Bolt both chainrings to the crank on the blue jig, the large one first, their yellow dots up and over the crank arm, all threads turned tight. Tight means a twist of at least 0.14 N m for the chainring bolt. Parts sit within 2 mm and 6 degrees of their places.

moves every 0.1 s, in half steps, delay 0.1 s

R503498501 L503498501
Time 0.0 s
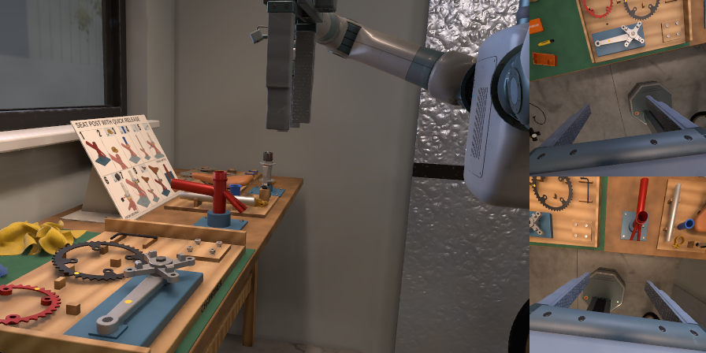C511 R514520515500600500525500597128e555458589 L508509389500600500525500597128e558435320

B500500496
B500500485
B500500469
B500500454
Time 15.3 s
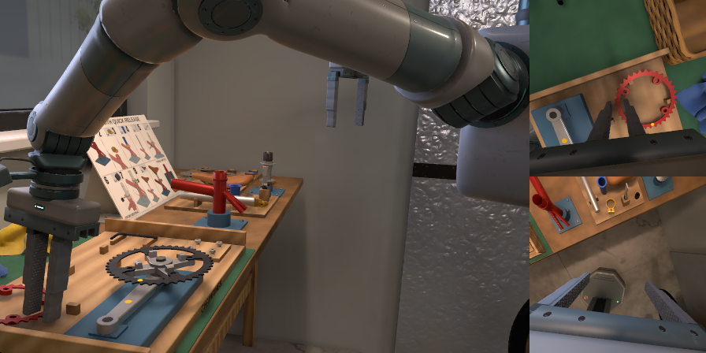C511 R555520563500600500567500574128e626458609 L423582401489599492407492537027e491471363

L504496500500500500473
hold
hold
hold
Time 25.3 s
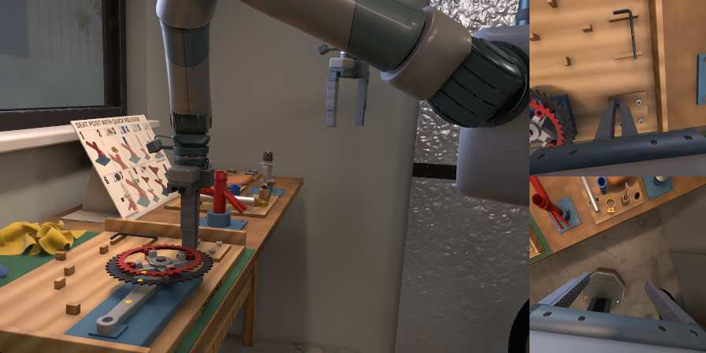C511 R555520563500600500567500574128e626458609 L464579472500600500519500598012e478451414

L502454499500496500500
L499448487500480500500
L496448473500456500500
L489440452500422500500
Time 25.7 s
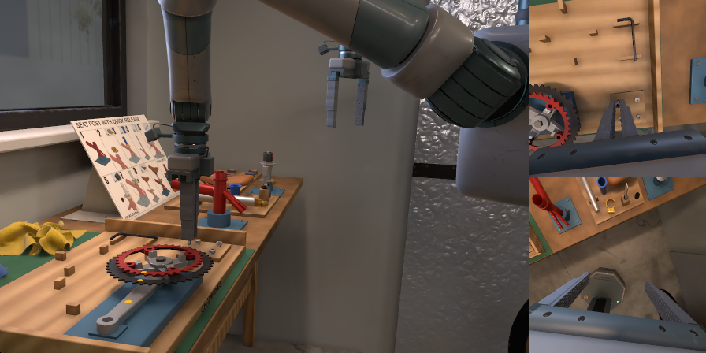C511 R555520563500600500567500574128e626458609 L463572471500600500509500600012e481447410

L483430435500394500500
L478434415500376500500
L474450402500370500500
L470472393498366501500e536466448
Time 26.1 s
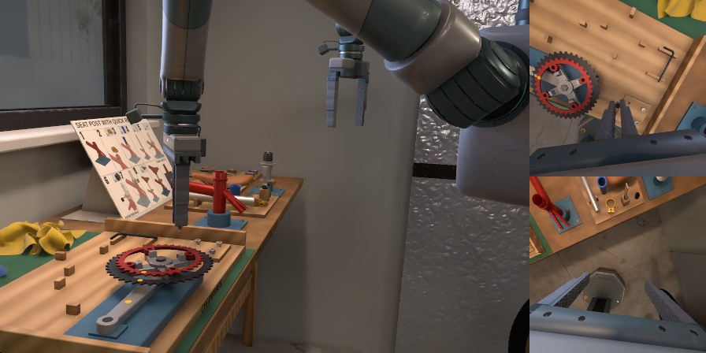C511 R555520563500600500567500574128e626458609 L460562458500600501447499585012e487439398

L468486387498366501500e533470458
L466494384497366499500e531474466
L468496383500366500500e528476470
L468500383500366500500
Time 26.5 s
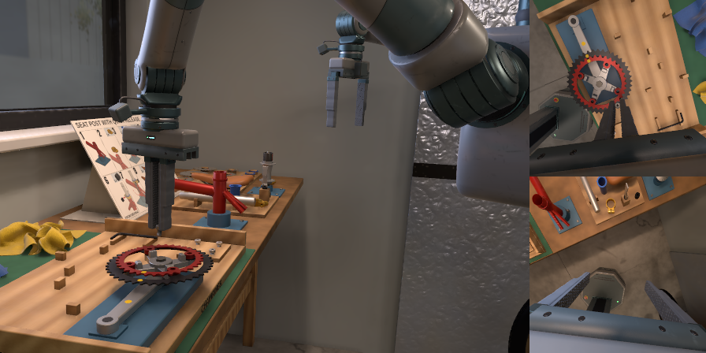C511 R555520563500600500567500574128e626458609 L453561437500600500401500513012e493434390

L470504388498370501500
L476512410498390501500
L483516435498416501500
L492514464498448501500
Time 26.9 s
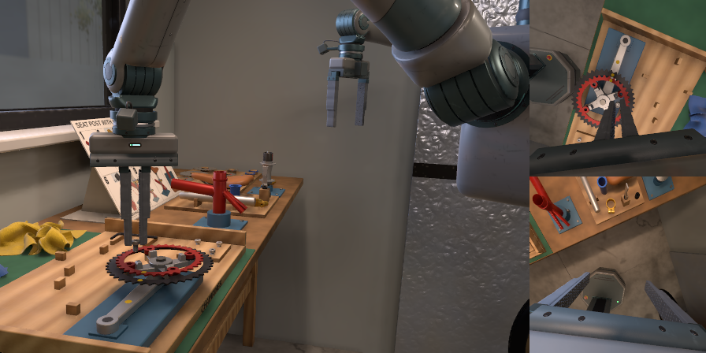C511 R555520562500600500567500574128e626458609 L449562423500600500409500458012e495432387

L497508484
hold
L502500499
hold
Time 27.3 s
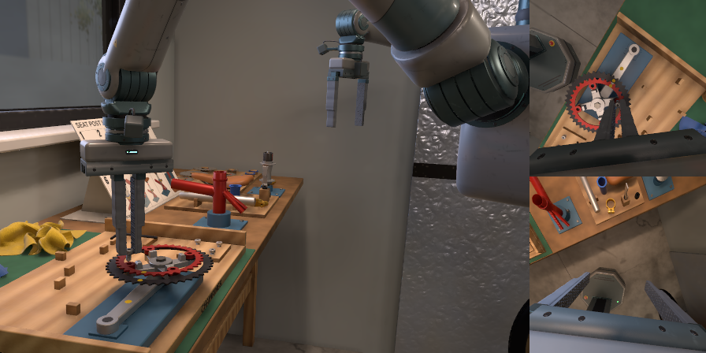C511 R555520563500600500567500574128e626458609 L448564421500600500415500448012e495432388

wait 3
L503500501501500497500
L504502500503500497500
L504506500
L504508500501500497500
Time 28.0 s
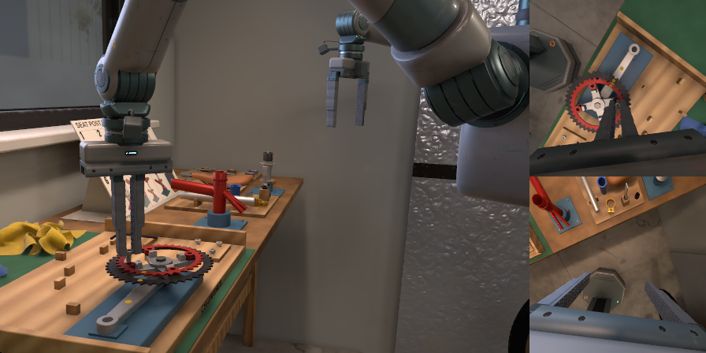C511 R555520563500600500567500574128e626458609 L448564421501600500415501448012e494434387

L504510500
L504512500
L503512501
L503510501
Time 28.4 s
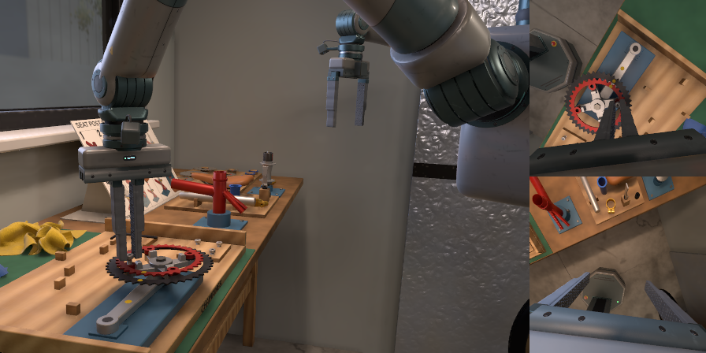C511 R555520563500600500567500574128e626458609 L449567421502600500415502448012e493435387

hold
hold
hold
L503498501499516503500
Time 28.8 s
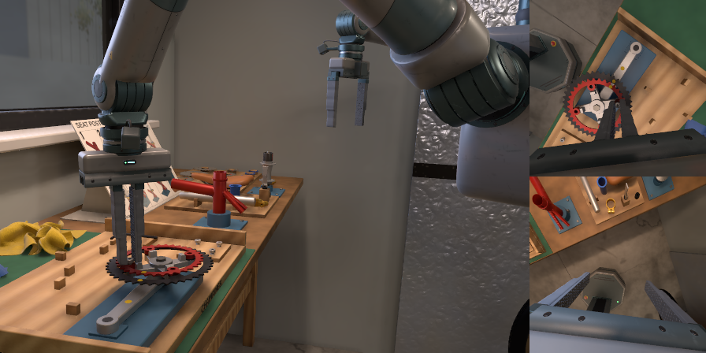C511 R555520563500600500567500574128e626458609 L449568421502600500415502448011e493436388

L503498501498536505500
L503498501500574504500e501514478
L503498501500608504500
L503498501501630502500
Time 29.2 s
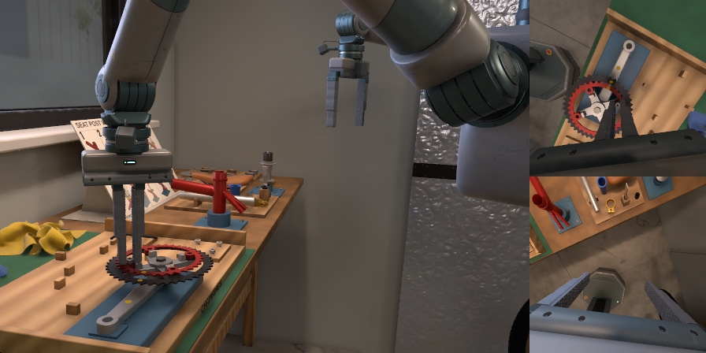C511 R555520563500600500567500574128e626458609 L449568421500600499404500472011e493437384

L502498499501640502500
L503498501500644500500e500556438
L503498501500646500500
L503498501500646500500e500554452
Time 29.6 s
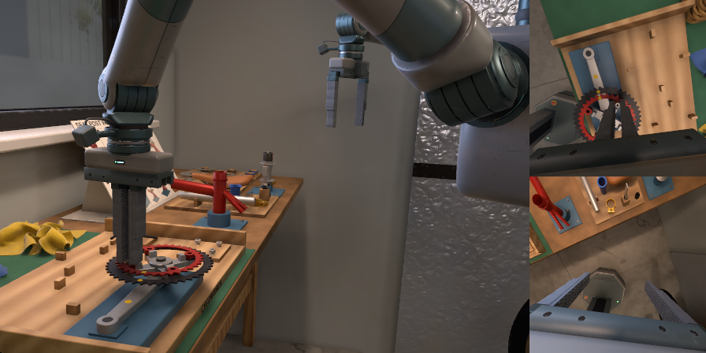C511 R555520562500600500567500574128e626458609 L449568421499600499413500549011e494445374

L503498501500644500500
L503498501499644498500
L503498501499644498500e498548468
L502498499499646498500
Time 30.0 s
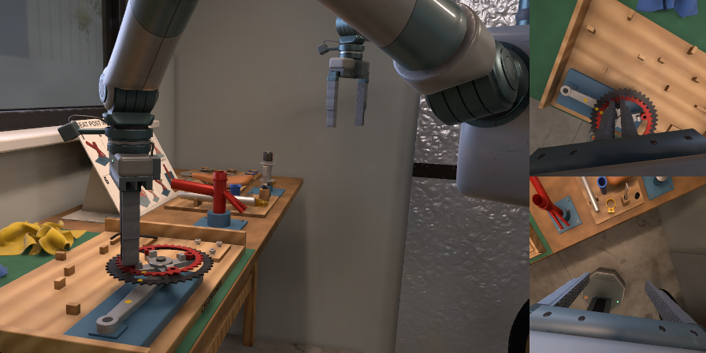C511 R555520562500600500567500574128e626458609 L449568421500600500488500599011e495454366

L503498501500646500500
L503498501500644500500e501538478
L503498501500644500500
L503498501500644500500
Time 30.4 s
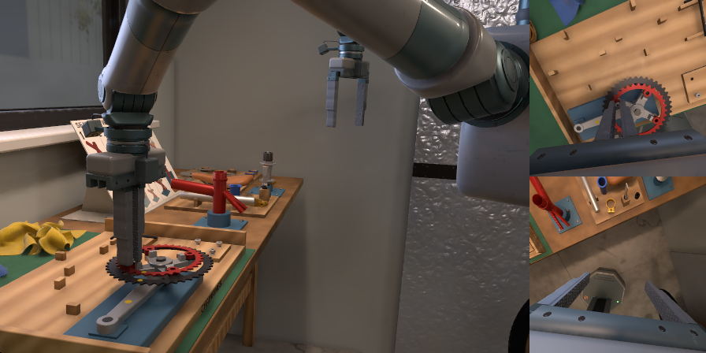C511 R555520562500600500567500574128e626458609 L449568421500600500557500582011e495460362

L503498501500646500500
L503498501500646500500e499530487
L503498501500644500500
L503498501500644500500
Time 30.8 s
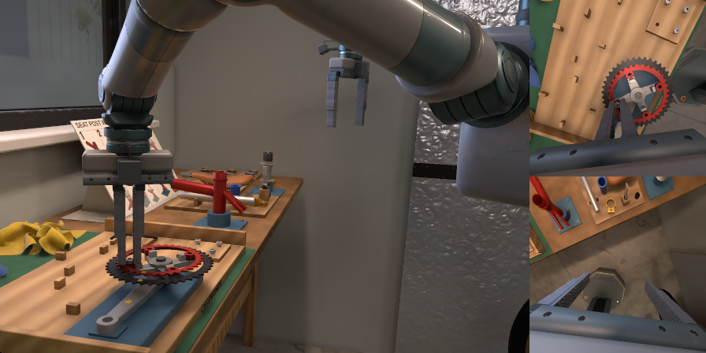C511 R555520562500600500567500574128e626458609 L449568421500600499599500512011e495465359

L503498501500644500500
L503498501500644500500
L503498501500646500500
L503498501500646500500
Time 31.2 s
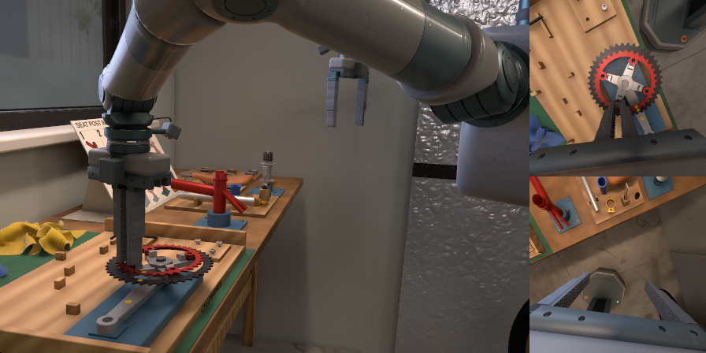C511 R555520562500600500567500574128e626458609 L449568421499600499576500435011e496470357

L503498501500646500500e496512502
L503498501500644500500
L503498501500636500510
L503498501500598500509
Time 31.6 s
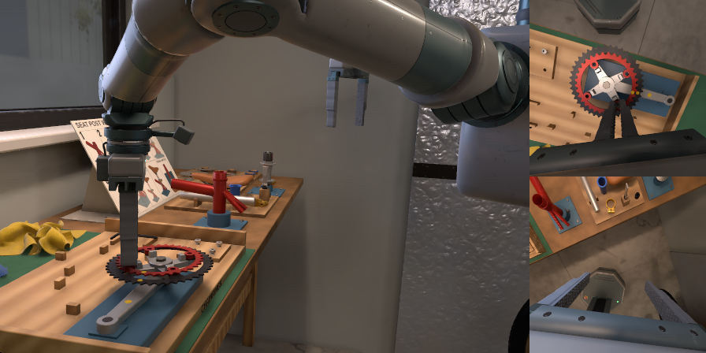C511 R555520562500600500567500574128e626458609 L449568421499600500503500400011e496473356

L504498498500554500500
L504496498
hold
hold
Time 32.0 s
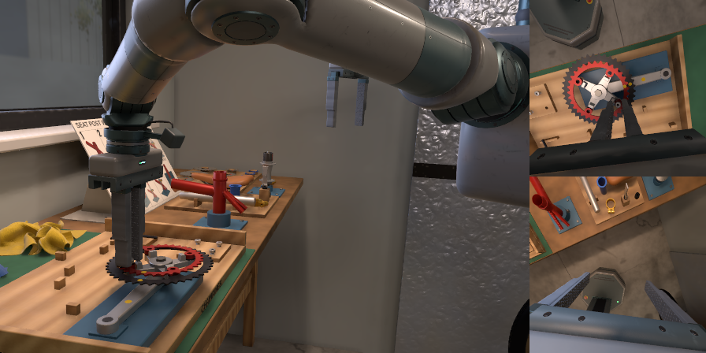C511 R555520563500600500567500574128e626458609 L448568421500600500470500405020e496474355

hold
hold
hold
L504496498
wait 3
L506490499
L508484503500494500500
L516476519500476500500
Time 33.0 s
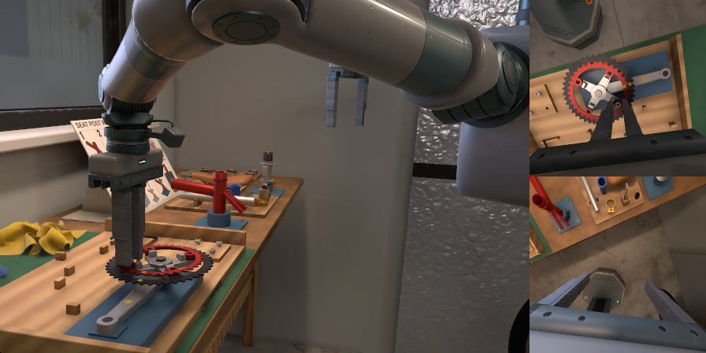C511 R555520563500600500567500574128e626458609 L449567422500600500471500404020e496474355

L527472540500454500503
L539474566500426500500
L550482585500406500500
L557488595500394500500
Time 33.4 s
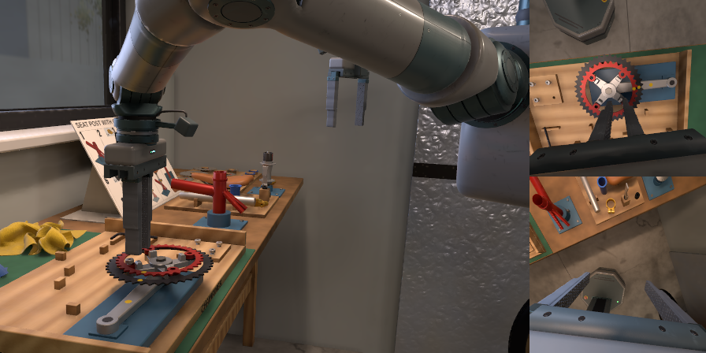C511 R555520562500600500567500574128e626458609 L453563429499600500498500400023e493465361

L560494600500390500500
L560496600502388499500
L560498600503388501500
L560498600503386501503
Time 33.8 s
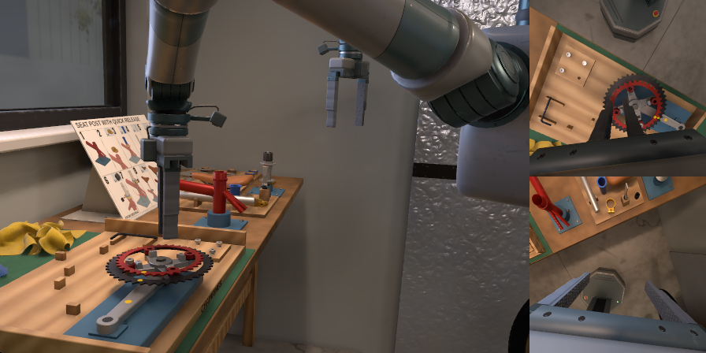C511 R555520563500600500567500574128e626458609 L462563445500600499558499418023e488453378

L559502598503386501500e478440623
L557508595502384499500e480446628
L552526584502382499500
L541550569502380499500
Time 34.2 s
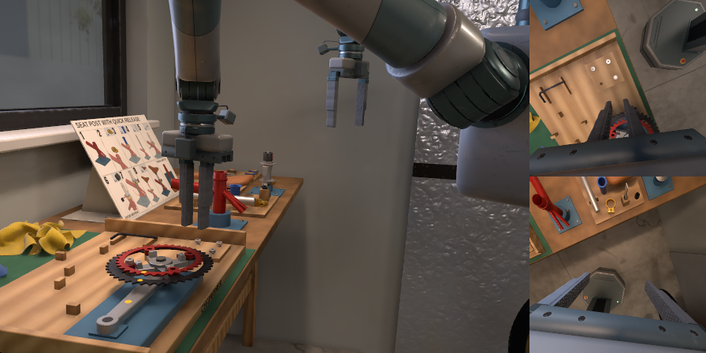C511 R555520563500600500567500574128e626458609 L472564463499600499598500479026e485443399

L529560548502396499500e477508597
L520556528502418499500e475530556
L511540515503448501500e479534521
L506522504
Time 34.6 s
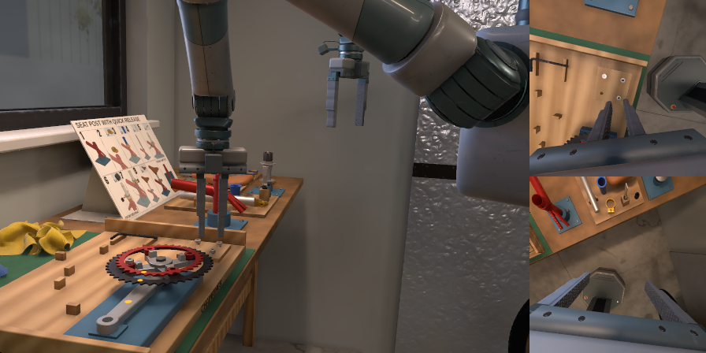C511 R555520563500600500567500574128e626458609 L476573469500600499596500527026e481445411

L503510501
hold
hold
hold
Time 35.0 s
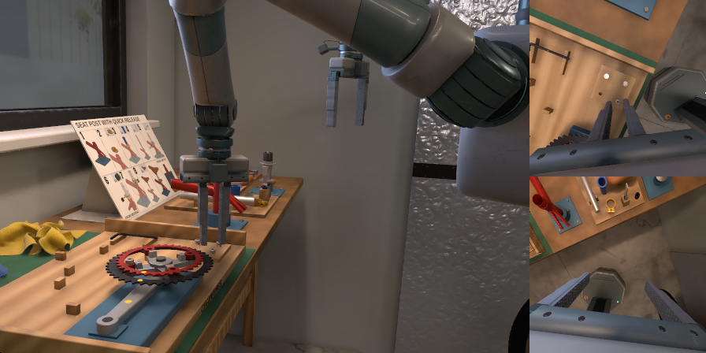C511 R555520563500600500567500574128e626458609 L476575470500600500594500534026e480447411

hold
hold
L502502499
L503508501500500500495
L503516501500502500500
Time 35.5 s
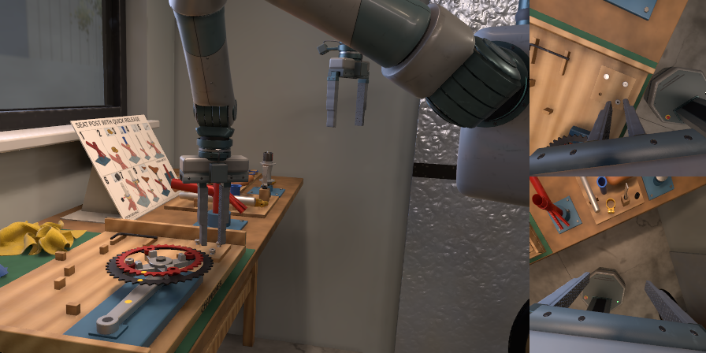C511 R555520563500600500567500574128e626458609 L476576470500600500594500534021e480447411

L503520501
L503518501
L503514501
hold
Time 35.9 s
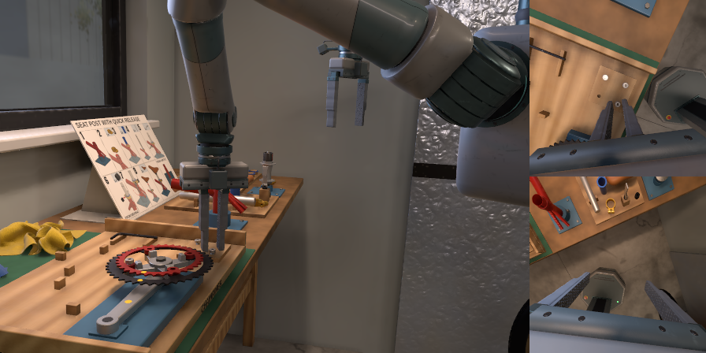C511 R555520563500600500567500574128e626458609 L476579470500600500594500533021e479449413

L503502501502500499497
hold
L502498499
L502498499500500500482
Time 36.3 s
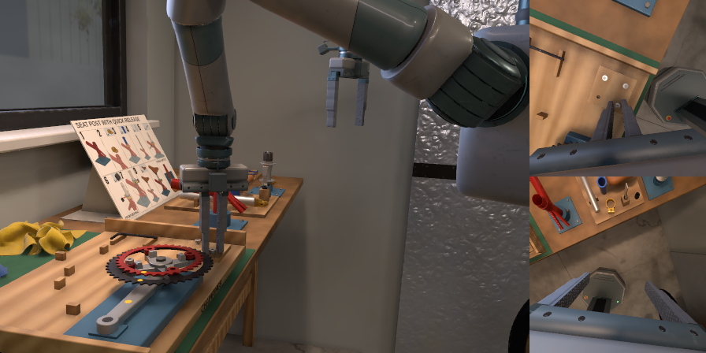C511 R555520563500600500567500574128e626458609 L476580470500600500595499533018e479449412

hold
hold
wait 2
L502492499
L502484499
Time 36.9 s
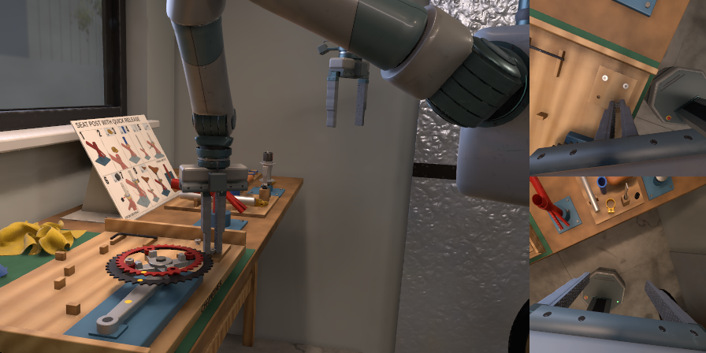C511 R555520563500600500567500574128e626458609 L476580470500600500595500533012e479449412

L502468499
L504454498500496500500
L501452493500478500500
L500456485498452501500
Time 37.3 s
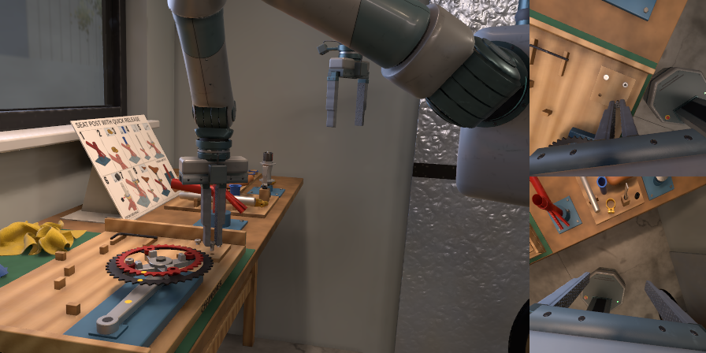C511 R555520563500600500567500574128e626458609 L476574470500600500593499536012e481446409

L498456472498416501500
L496450462498386501500e525470458
L495444456500368500500e526476442
L495446452500360500500e529474445
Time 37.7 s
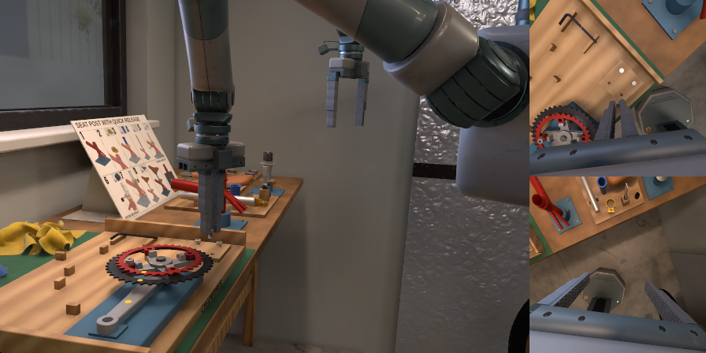C511 R555520563500600500567500574128e626458609 L475566465500600500559500581012e485441402

L495456447500358500500
L495470441500358500500
L492482435500358500500
L490492430500356500500
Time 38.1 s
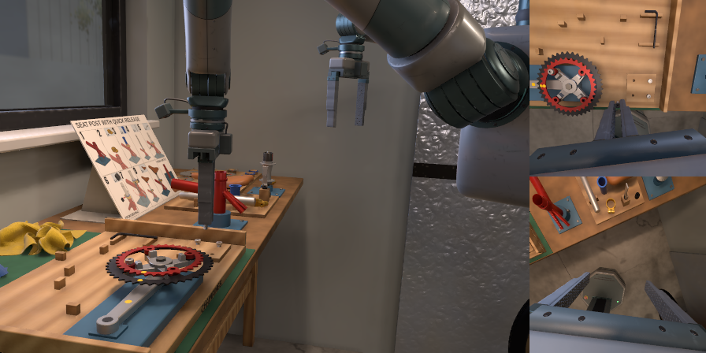C511 R555520563500600500567500574128e626458609 L473560455500600501482499598012e491435394

L489496428498356501500e529462491
L491498427498356501500e529460502
L491502429498358501500e527458512
L491506434500360500500e523462520
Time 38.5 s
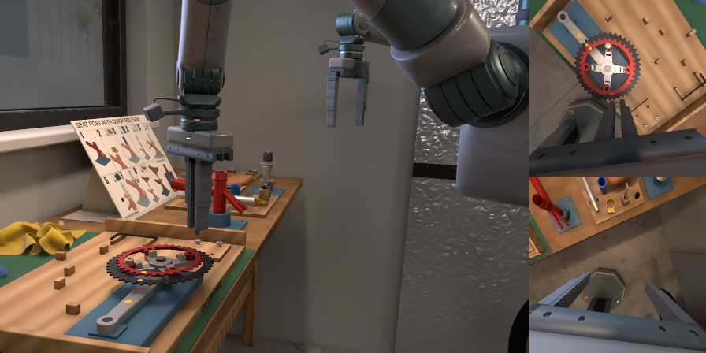C511 R555520562500600500567500574128e626458609 L471561443500600500415500553012e496429392

L494512448500380500500
L494514463500406500500
L498512481498444501500
L500508491498472501500
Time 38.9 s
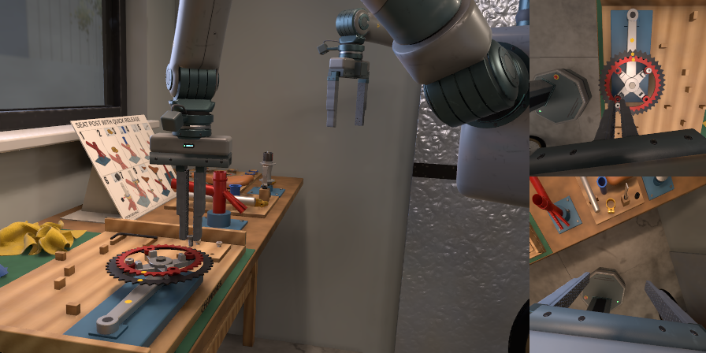C511 R555520563500600500567500574128e626458609 L470563436500600500400500496012e498425396

hold
hold
hold
hold
hold
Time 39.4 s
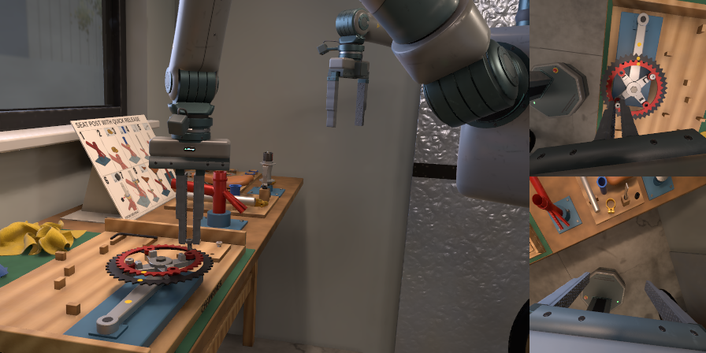C511 R555520562500600500567500574128e626458609 L470564436500600499400500492012e498425398

L503502501501500502500
L503504501
L504508500
L504510500
L504512500
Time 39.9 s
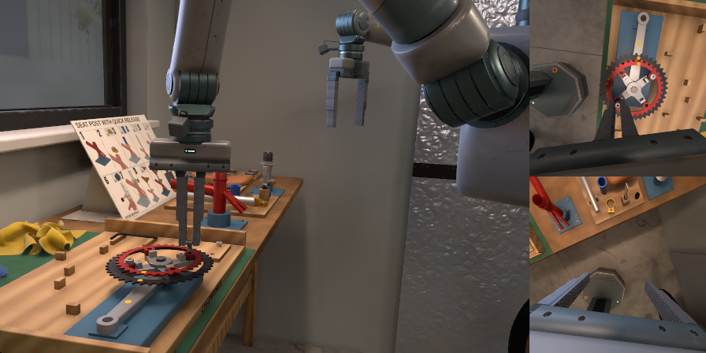C511 R555520563500600500567500574128e626458609 L470565436499600500400499492012e497425399

L502514499
L502512499
L502510499
L503506501501500502500
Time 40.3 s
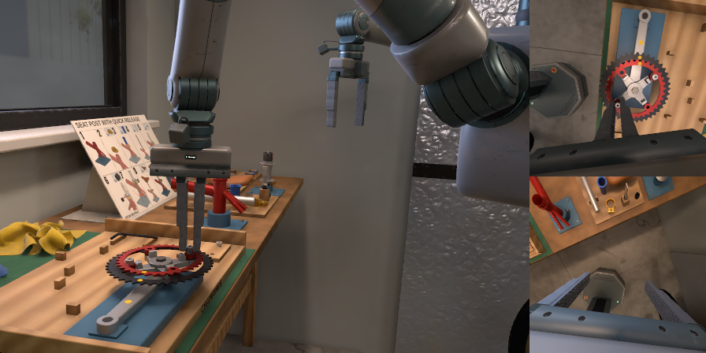C511 R555520563500600500567500574128e626458609 L470567436499600500400499492012e495426400

hold
hold
hold
L504500500500516500500
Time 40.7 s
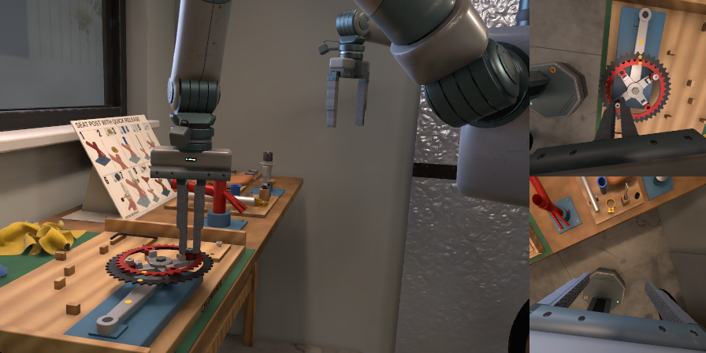C511 R555520563500600500567500574128e626458609 L470568436499600500400499492011e495426401

L504500500499536498500
L504500500499574498500
L504500500499608498500
L504500500499632498500e488550426
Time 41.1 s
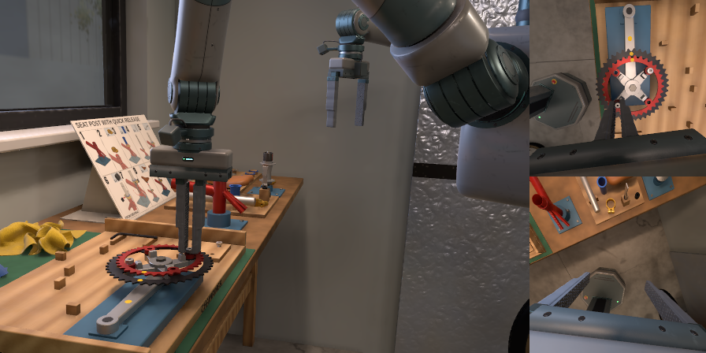C511 R555520563500600500567500574128e626458609 L470568436499600500403499526011e495429395

L504500500499642498500
L504500500499646498500e491550438
L504500500499646498500
L504500500499646498500
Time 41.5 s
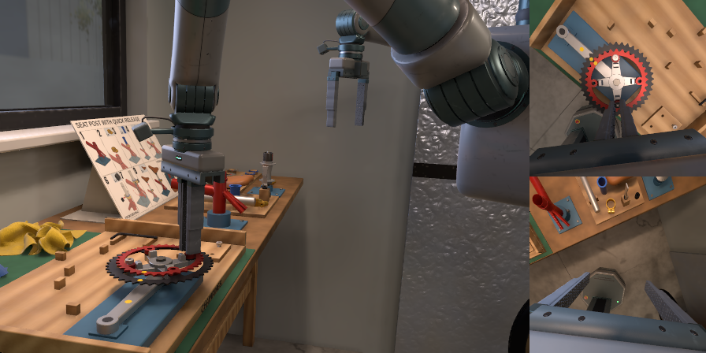C511 R555520562500600500567500574128e626458609 L470568436499600500453500588011e494437384

L504500500499646498500e492544460
L504500500500646500500
L504500500498646501500
L504500500498646501500
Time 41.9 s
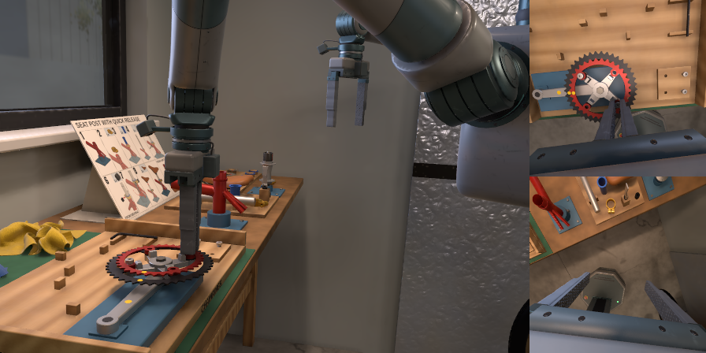C511 R555520563500600500567500574128e626458609 L470568436499600500534500594011e494443376

L504500498498646501500e494534478
L504500500499646498500
L504500500499646498500
L504500500498646501500
